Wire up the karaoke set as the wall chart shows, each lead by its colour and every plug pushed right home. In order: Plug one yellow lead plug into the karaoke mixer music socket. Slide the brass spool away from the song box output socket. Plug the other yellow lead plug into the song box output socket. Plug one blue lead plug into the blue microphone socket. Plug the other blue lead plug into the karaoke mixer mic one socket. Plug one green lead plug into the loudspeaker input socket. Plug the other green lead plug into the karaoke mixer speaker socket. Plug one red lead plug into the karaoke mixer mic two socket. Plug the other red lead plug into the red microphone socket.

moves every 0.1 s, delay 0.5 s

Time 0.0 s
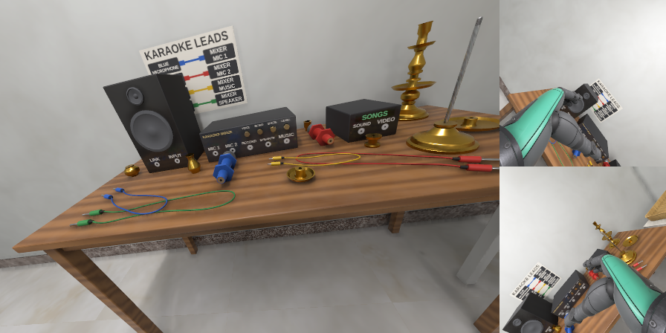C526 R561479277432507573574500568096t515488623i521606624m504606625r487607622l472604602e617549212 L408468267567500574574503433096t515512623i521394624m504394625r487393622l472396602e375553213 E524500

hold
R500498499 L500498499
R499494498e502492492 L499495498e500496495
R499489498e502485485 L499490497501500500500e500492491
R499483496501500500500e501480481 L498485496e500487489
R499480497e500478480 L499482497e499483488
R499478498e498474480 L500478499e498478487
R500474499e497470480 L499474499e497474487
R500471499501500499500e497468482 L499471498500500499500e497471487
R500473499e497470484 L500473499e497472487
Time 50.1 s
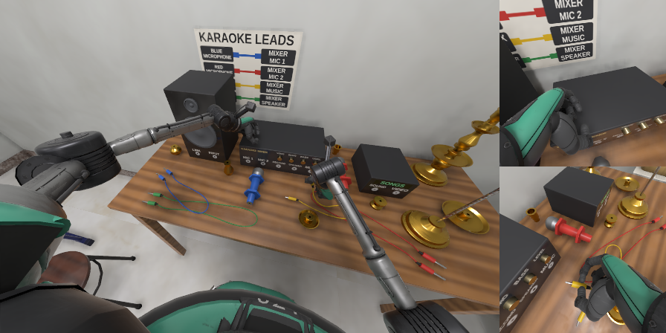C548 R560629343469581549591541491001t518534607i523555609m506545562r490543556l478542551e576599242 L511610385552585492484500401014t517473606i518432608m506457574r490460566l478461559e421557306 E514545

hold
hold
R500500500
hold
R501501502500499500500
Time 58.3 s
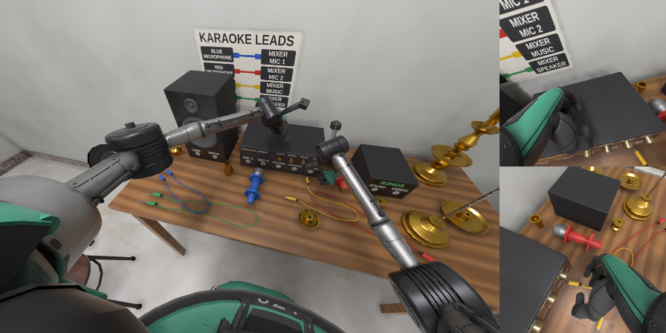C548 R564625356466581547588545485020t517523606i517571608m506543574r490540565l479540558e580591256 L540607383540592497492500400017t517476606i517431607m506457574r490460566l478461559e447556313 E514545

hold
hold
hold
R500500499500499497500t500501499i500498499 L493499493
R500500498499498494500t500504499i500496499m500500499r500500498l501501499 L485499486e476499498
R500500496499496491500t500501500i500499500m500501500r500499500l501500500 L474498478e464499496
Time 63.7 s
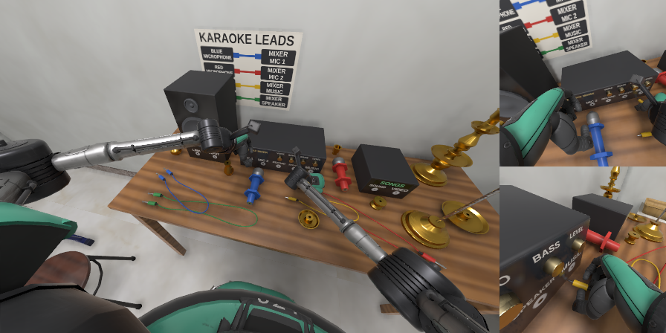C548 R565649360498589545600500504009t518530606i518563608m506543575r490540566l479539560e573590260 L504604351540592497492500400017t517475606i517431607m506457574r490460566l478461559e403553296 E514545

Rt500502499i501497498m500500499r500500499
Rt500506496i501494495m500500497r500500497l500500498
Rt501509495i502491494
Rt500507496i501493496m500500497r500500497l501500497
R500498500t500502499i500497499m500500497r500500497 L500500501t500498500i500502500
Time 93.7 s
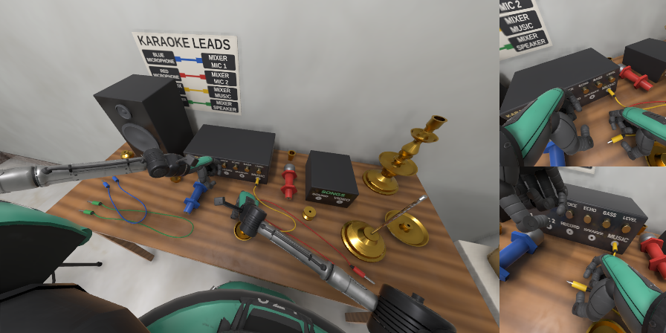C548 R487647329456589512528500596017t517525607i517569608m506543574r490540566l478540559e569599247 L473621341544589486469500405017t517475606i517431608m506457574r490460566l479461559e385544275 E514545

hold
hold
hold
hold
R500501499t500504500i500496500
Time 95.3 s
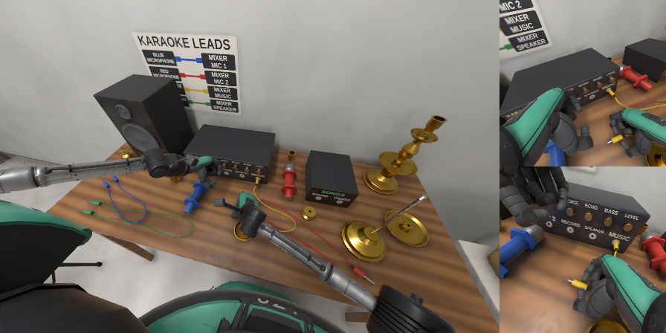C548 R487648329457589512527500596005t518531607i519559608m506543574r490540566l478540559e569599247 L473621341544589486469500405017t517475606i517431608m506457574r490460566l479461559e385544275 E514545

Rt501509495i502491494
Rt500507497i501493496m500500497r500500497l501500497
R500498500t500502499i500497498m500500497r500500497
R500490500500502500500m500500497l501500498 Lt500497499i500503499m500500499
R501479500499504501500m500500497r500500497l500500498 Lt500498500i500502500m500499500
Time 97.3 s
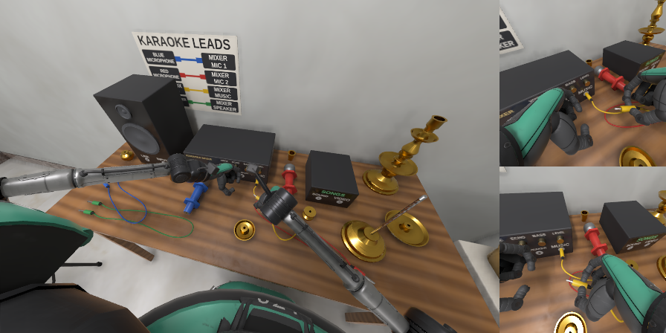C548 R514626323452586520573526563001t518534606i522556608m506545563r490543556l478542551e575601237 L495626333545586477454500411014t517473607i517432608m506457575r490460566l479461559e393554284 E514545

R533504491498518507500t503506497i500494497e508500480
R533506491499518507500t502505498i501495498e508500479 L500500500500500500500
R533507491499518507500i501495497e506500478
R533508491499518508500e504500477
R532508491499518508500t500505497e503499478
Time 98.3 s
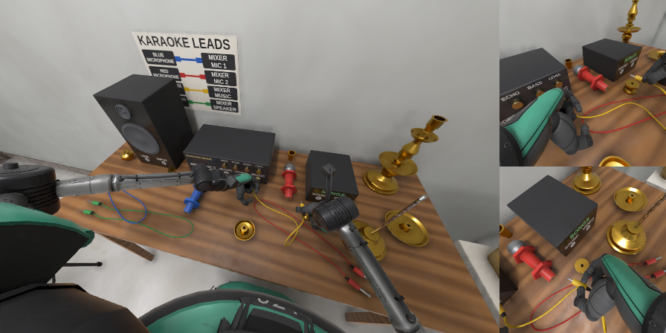C548 R547628315451576542586551509001t519534607i519555609m507545563r490543556l478542551e581602218 L506633329545585471446500416014t517473607i517432608m506457575r490460566l479461559e400561289 E514545

R506514505500506502500
R502509504
hold
R500500500 L500500500
hold
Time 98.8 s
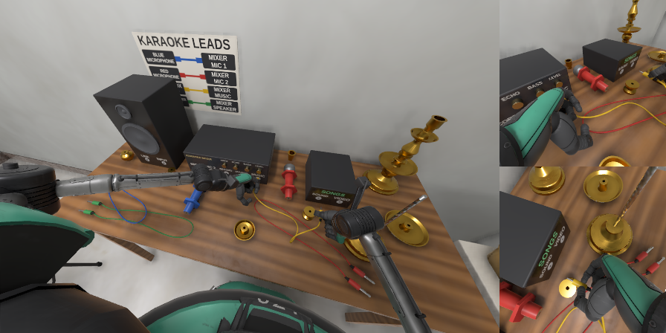C548 R561634313455571555578561485001t519534606i519555608m507545563r490543556l478542551e580602209 L506633329545585471446500416014t517473607i517432608m506457575r490460566l479461559e400561289 E514545

hold
R501502504499497501500
R502505509498493501500
R505507515496490501500e511498519
R505508518496490501500e511497523
R505505518497493501500i501494497
R504502515t500506497i502493496
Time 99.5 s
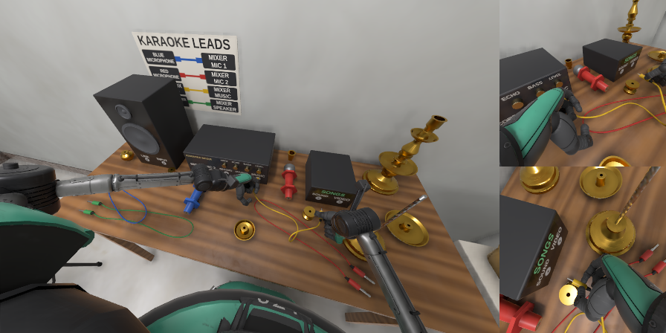C548 R562637314456570556577561482001t519534606i519555608m507545563r490543556l478542551e579603210 L506633329545585471446500416014t517473607i517432608m506457575r490460566l479461559e400561289 E514545

R502500509499499500500i501494497
Rt500505498
hold
hold
Rt500505498
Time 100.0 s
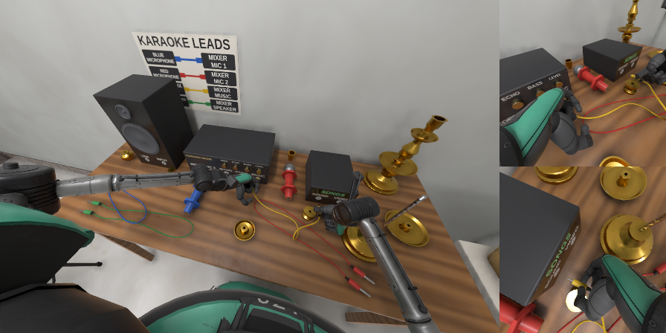C548 R563641321448572546578562490001t519534606i519555608m507545563r490543556l478542551e582602218 L506633329545585471446500416014t517473607i517432608m506457575r490460566l479461559e400561289 E514545

hold
hold
R501499501501500500500
R502499503
R503500505502500500500
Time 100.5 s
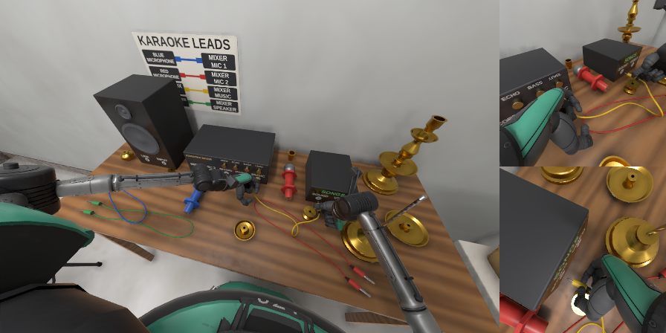C548 R564641323448573545578562490001t518534607i519555609m507545563r490543556l478542551e582602221 L506634329545585471446500416014t517473607i517432608m506457575r490460566l479461559e400561289 E514545

R502500505
R501500504
R501499505
R501500505
hold
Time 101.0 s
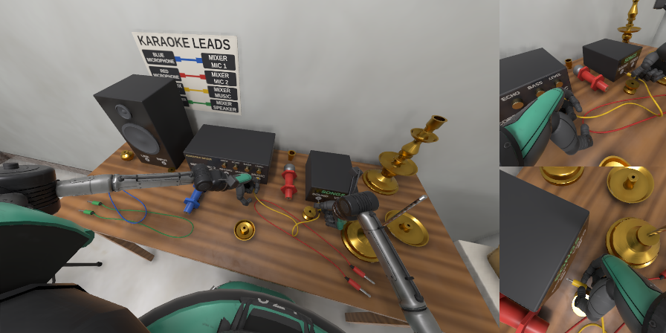C548 R564641324448572545578562490001t518534607i519555609m507545563r490543556l478542551e582602221 L506633329545585471446500416014t517473607i517432608m506457575r490460566l479461559e400561289 E514545

hold
hold
R500499500
Rt500507497i502492495m500500501l501500501 L503497501
Rt501510495i503489493 L510491503501500501500
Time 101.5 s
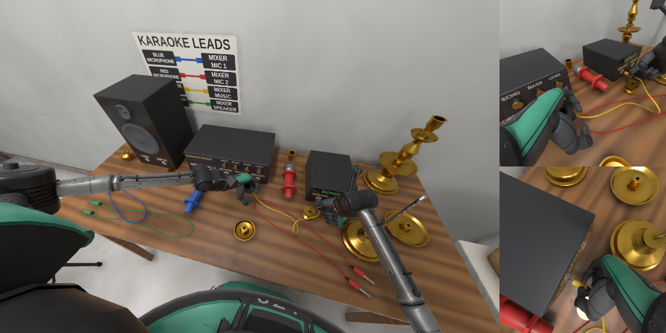C548 R565641327448572546578562491001t518534607i519555609m507545563r490543556l478542551e582602223 L506634329545585471446500416014t517473607i517432608m506457575r490460566l479461559e400561289 E514545

L520483505
Rt501511495 L530475508501500502500
Rm500500499 L537469510501500502500e523501520
L542466512502500503500e529500523
L544467512502500503500e534500524
L547470513502500503500e540500524
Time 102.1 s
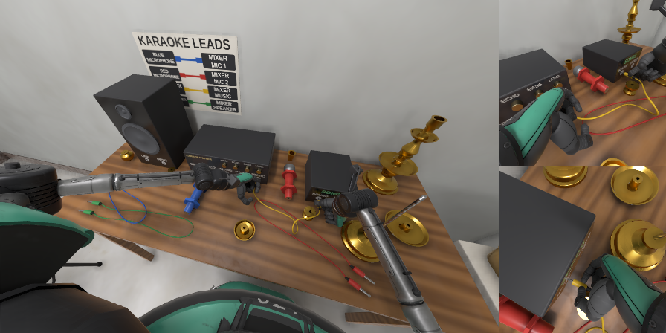C548 R565641327448572546578562491001t518534607i519555609m507545563r490543556l478542551e582602223 L508632330544585472446500416014t517473607i517432608m506457575r490460566l479461559e401561290 E514545

L549476513502500503500e545500523
L552484514502500503500e551501521
L554493514503500503500e555502517
L554503515503500503500e558503512
L552511514502499503500e558503506
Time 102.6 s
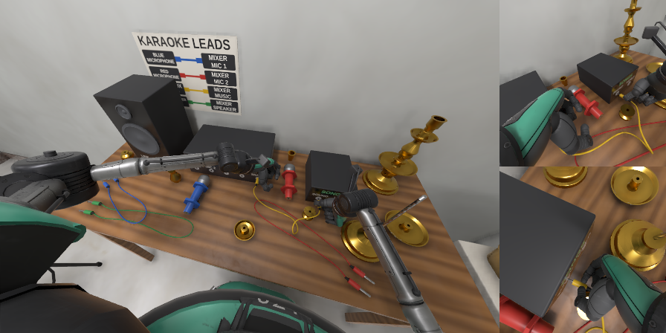C548 R565641327448572546578562491001t518534607i519555609m507545562r490543556l479542551e582602223 L526618335541587474446500416014t517473607i517432608m506457575r490460566l479461559e413562300 E514545

L549516514502499502500e557503501
L541519511502499502500
L524522507502500501500
L510523503
L501522502
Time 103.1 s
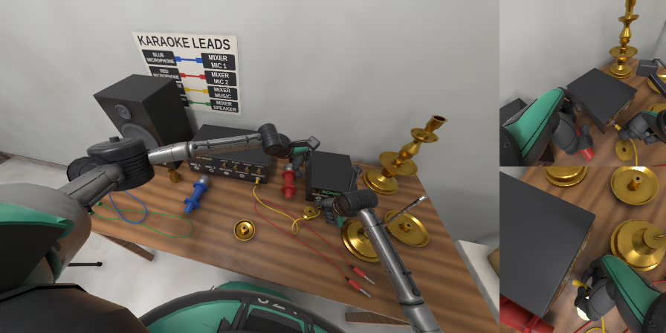C548 R565641327448572546578562491001t518534607i519555609m507545562r490543556l479542551e582602223 L552611343536590476445500416014t517473607i517432608m506457575r490460566l479461559e440563309 E514545

R499499501 L499519501501499500500
R500499503 L499517500
R501500504t501512494i503487491 L499516499
R501500506t501514492i504485489 L499517499
R502500507t501517491i504483487 L499518500t499502502
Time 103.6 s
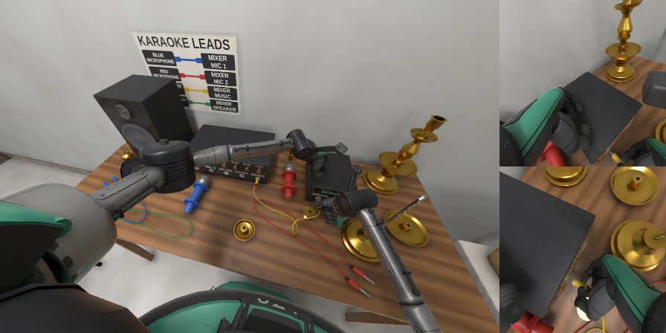C548 R565641327448572546578562491001t518534607i519555609m507545562r490543556l479542551e582602223 L569621347533592478445499416014t517473607i517432608m506457575r490460566l479461559e460565308 E514545

Rt502519489i505481485 L499518500i500501502
Rt502520488i505479484 Lt499501502i500500501m500500499
Rt503521487i505479483 Lt499498502i500502501m500500498r500500498l500500499
Rl500500499 Lt499495501i500504500m500500497r500500497l501500497
R501500504i505478482 L499518499t499495501m500500497
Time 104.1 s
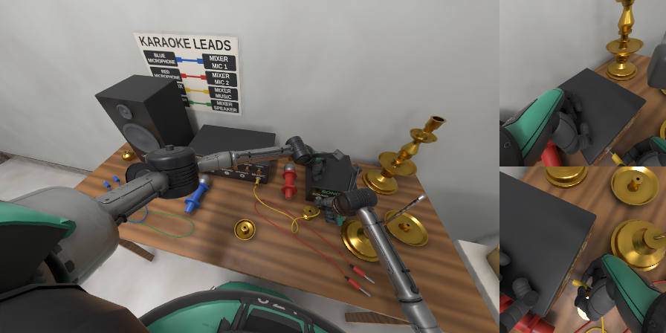C548 R566641328448572546578562491001t518535607i519555609m507545562r490543556l479542551e582602225 L570625349534592480446501416013t518472604i518432606m506457575r490460566l479461559e463567308 E514545

R501501505 L499521499m500500497r500500497l501499497
R502501506 L498523499t498499502m500500497r500500497
R502500508 Lt498501503i499499503m500500497l500500498
R503500510 Lt498503503m500500497r499500497l500500498
R504500512 Lt498504504m500500497r499499498
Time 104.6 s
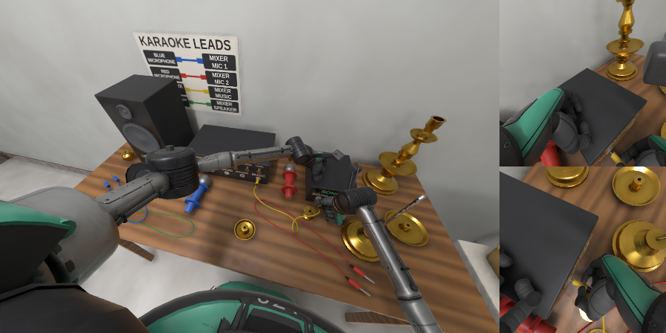C548 R566641329448572546578562491000t517535606i519555609m507545562r490543556l478542551e582602225 L570625349534592480446501416012t519472604i518433605m506457573r490459564l479461558e463567308 E514545

R504500512 Li499498503m500500499r499499500
R504499512 Lt498504504m500500501l500500501
R504499512t505521486i505479484 Lt498505504m500500503r500500502l500500502
Li499498504m500500503r500500503l500500503
Lm500500503l501501502
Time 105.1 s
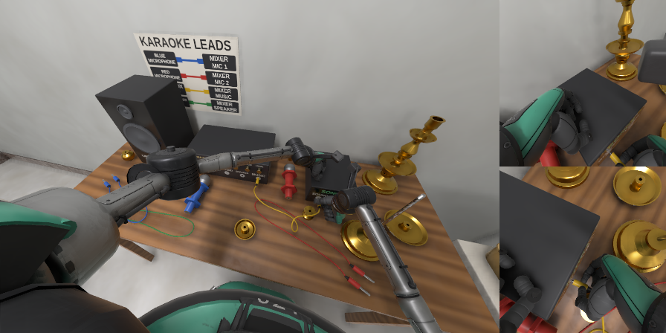C548 R566641330448572546578562491000t516535606i519555609m507545562r490543556l478542550e582602227 L571626349534592481446502416007t520468602i518436604m506456567r490460560l479460554e463567308 E514545

Lr500500502l501501502
Li499497504m500500502
Lt497506504r500500501
R503500510 L497524499l500500501
R503500511 L497525499m500500501r500500501
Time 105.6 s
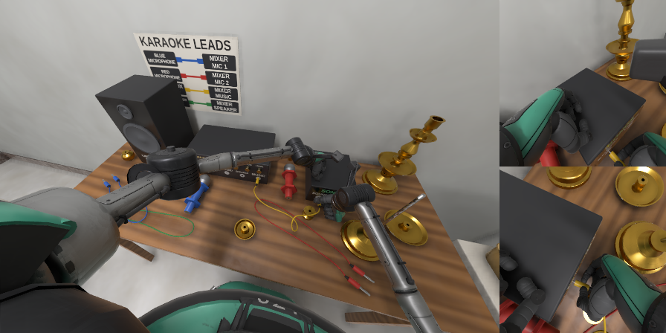C548 R566641332448572546578562491000t514536606i519555609m507545562r490543556l478542550e582602228 L571626349534592481446502416006t520467602i518435603m506457569r490459561l478460556e463567308 E514545

R504499512 Li499498504
R504499512 L497525498t497505505i499499504m500500499r500500499l500500499
hold
Lt498505504m500500498r500500498l501499498
Lm500500498
Li499498504
Lt498506505m500499500
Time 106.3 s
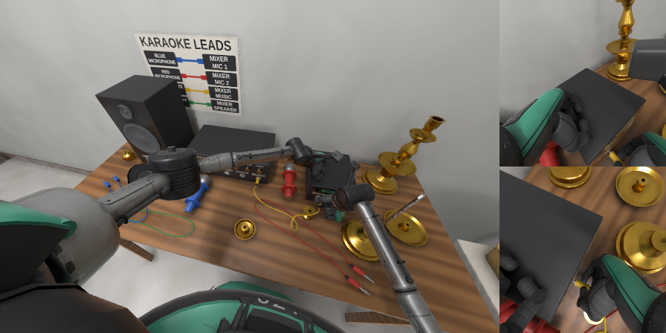C548 R566641332448572546578562491000t514536606i519555609m507545562r490543556l478542550e582602229 L571626350535592481446503416006t520467602i518435603m506457572r490459564l478461558e463568308 E514545

R503500511 Lt498507505m500500501r500500501l500500501
R504500512 Lm500500502
R504499513
R504499513 Lr500500501l500501501
hold
Lt497506504
R503500511 Li499499503m500500499r500500499l501500499
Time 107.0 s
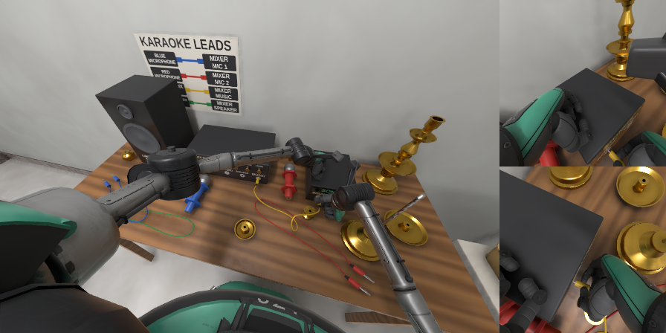C548 R566641333448572546578562491000t513536606i519555609m507545562r490543556l478542550e582602229 L571626350535592481446503416006t520466602i518435604m506456570r490459562l479460556e463568308 E514545

Lr500500498
Lm500500498l500499498
Lt498505504i500500503r500500498
R503500510 Li500501503m500500498r500499498l500499498
R502500509 Lm500500498r500499498
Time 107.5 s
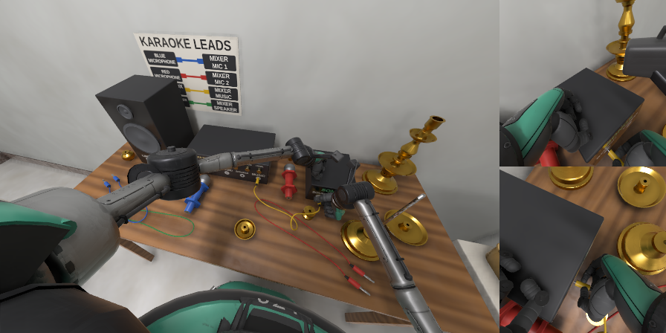C548 R567641333448572546578562491000t513536605i518555609m507545562r490543556l478542550e582602230 L571626350535592481446503416006t520466602i518434604m506456571r490459564l479461558e463568308 E514545

R501500507 Lm500500498r500499498
R500500507 Ll500500499
R499500507 Lt497506505i499500504
R499500508 Li499499504m500500501r500500501l501500500
R500500510 Lr500501502l501500501
R501500511 Lt497506505i499498504m500500502l501501502
R501500512 Lt497507505m500500502r500501502l500501502
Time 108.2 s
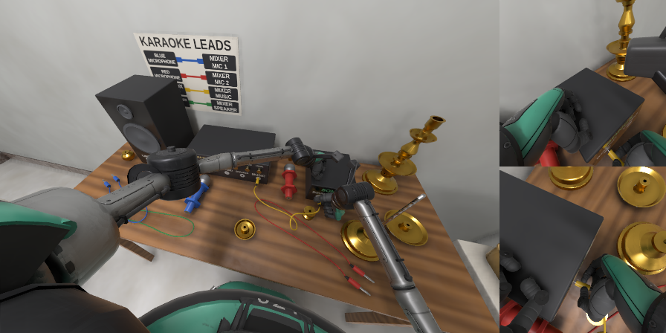C548 R566641333448572546578562491000t513536605i518555609m507545562r490543556l478542550e582602229 L571626350535592481446503416006t520466601i519435603m506456568r490458560l479460555e463568308 E514545

R502499512 Lm500500502r500500502
R502499512 Lt497507505i499499504l500500501
Lt497505504i499500503
Li499501503m500500498r500500498l500499499
Lt498505504l500499498
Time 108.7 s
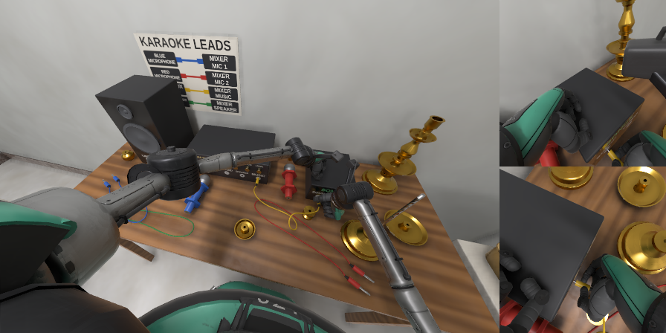C548 R566641333448572546578562490000t513536605i518555609m507545562r490543556l478542550e581602230 L571626350535592481446503416005t520466601i518434603m506456569r490459561l479460556e463568308 E514545

Lm500500497r500500497
R502499509 Lt498506505i500500504
R501499506 Lm500499500
R501499503t504513493i503486491 Li499499504m500500501r500500501
R501500501t501502499i501497499 Lt497507505m500500502l501500501
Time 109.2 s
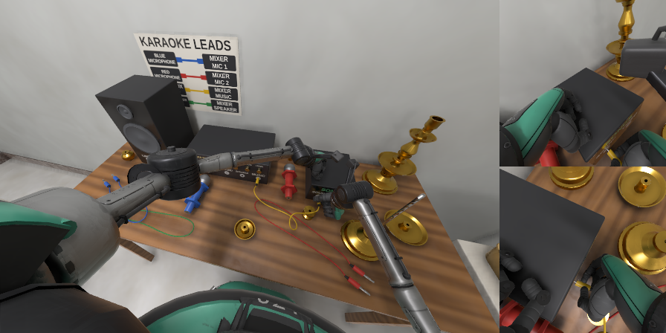C548 R566641334448572546578562490000t513536605i518555609m507545562r490543556l478542550e581602230 L571626350535592481446503416005t520466601i518434603m506456569r490459562l478460556e463568308 E514545

R501500501t499499500i500501500 Lr500500502
Rt499498500 Lm500500502l500501502
Rt499498499i499501499 Li499498504m500500502r500500502
Rt500497500i500502499
Rt501493501i499508499m500499503r500499502l500499502
Rt502494501i499507499m500498507r500497504l500498505 L496525497
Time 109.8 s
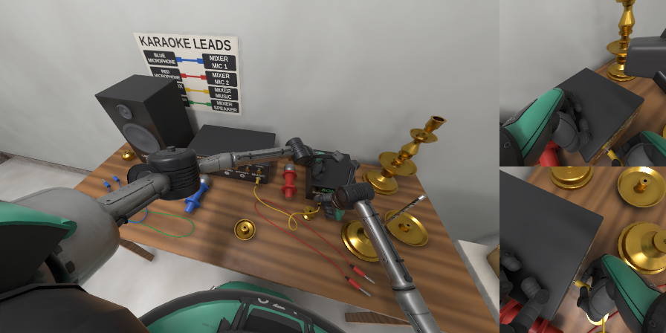C548 R566641333448572547578562491000t514536606i519556609m507545562r490543556l478542550e581602229 L571626349535592481446503416006t520466601i518435603m506456568r490459561l479460555e463568308 E514545

Rt503498500m500499508r500498506l500499504
Rt503502500i500500499m500499507r500499504l501499506
Ri500499500m500500505
Rr500500502l501499504
Rr500500502
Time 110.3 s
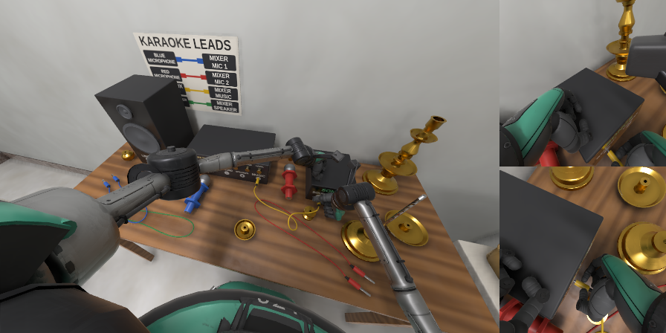C548 R566641333448572547578562491007t514531606i518560609m507545563r490543556l478541551e581602228 L571626349535592481446503416006t520467601i518435603m506456571r491459563l478461557e463567308 E514545

R502502502r500500502l500500501
R502503503r500500502
Rr500500502
R502502503
hold
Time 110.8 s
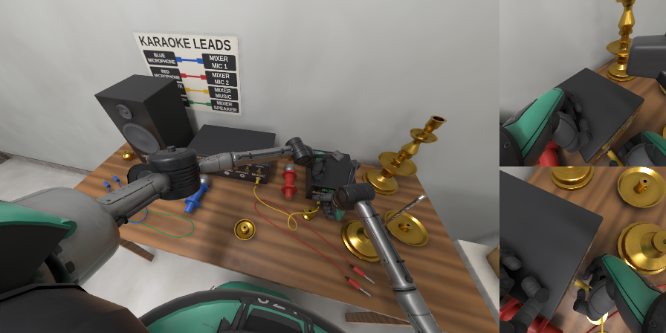C548 R566641333448572546578562491009t517530606i518564608m507543573r490540563l479539559e581602228 L571626349535592481446503416006t520467601i518435603m506456571r490459563l478461557e463567308 E514545

hold
R499501493
R497501485m500500501e504501485
R496502481e505501482
R497502484t500503500i500497500
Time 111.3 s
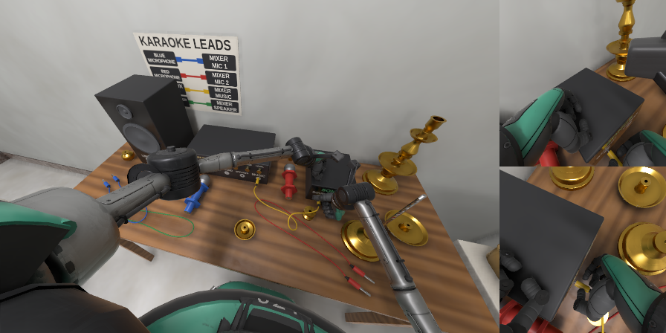C548 R567641333448572546578562491009t517530606i518564608m507543574r490540566l479539560e581602229 L571626349535592481446503416006t520467601i518435603m506456571r490459563l478461557e463567308 E514545

R498502490t501505500i501495500
R500501496t500504500i501495500
Rt500503500i501494500
R502502501i501495500
Rt500502500i501494500
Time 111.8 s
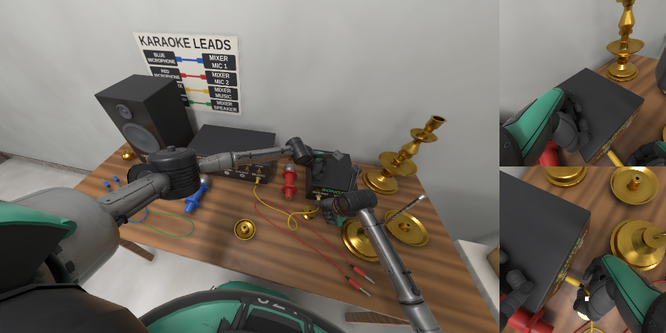C548 R565641326448572547578562491008t517530606i518564608m507543574r490540566l479539560e583602222 L571626349535592481446503416006t520466601i518435603m506456571r490459563l478461557e463567308 E514545

Rt500502500i500495500
Rt500503500i500495499
Rt500503499i501495498
Rt500504499i501495498
Rt500505500
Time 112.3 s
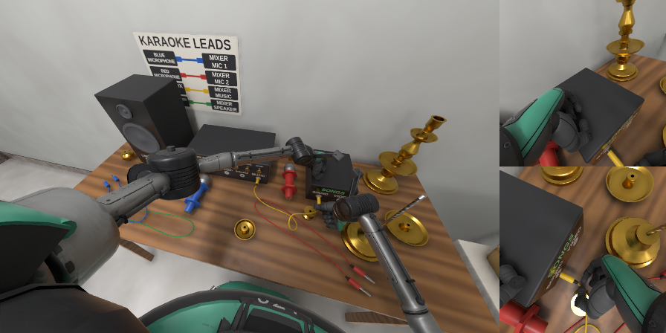C548 R565641324448572547578562491000t518535607i519555608m507543574r490540566l479539560e583602220 L571626349535592481446503416006t520467601i518435603m506456571r490459563l478461557e463567308 E514545

R501501502t500501499i500499499
Rt501510494i502491494m500500498r500500499l500500499
Rt502518488i503484487m500500497r500500497l501500497
Rt503523484i505480483m500500497
Rm500500497r500500497l501500497
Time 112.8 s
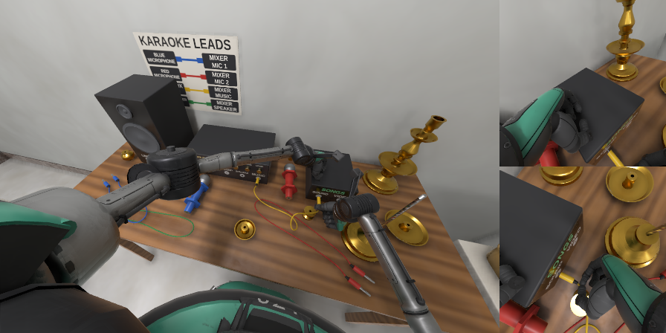C548 R565641324448572546578562491000t518537607i520550608m507543574r490540566l479539560e583602220 L571626349535592481446503416006t520467601i518435603m506456571r490459563l478461557e463567308 E514545

Rm500500497r500500497l500500497
Rt504522484i505481484m500500497
Rt503521485i504482485r500500498
Rt502513490i502491491m500500501r500500501l500500501
Rt500500497i499506498r499501504
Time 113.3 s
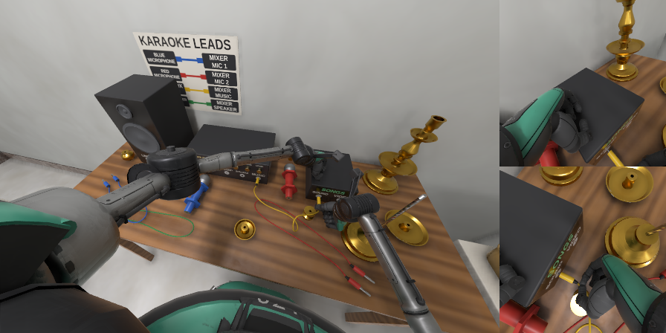C548 R565641324448572546578562491000t518539607i520548607m507543571r490540563l479539557e583602220 L571626349535592481446503416006t520467601i518435603m506456571r490459563l478461557e463567308 E514545

Rt500492501i498515501m500500502r500500504l500501504
Rt500490502i498516502m499500502r500501503
Rt500489502m499500502r500500502
Rt500496499i500503500m500500502r500500502l500500501
Rt500500499m500500503
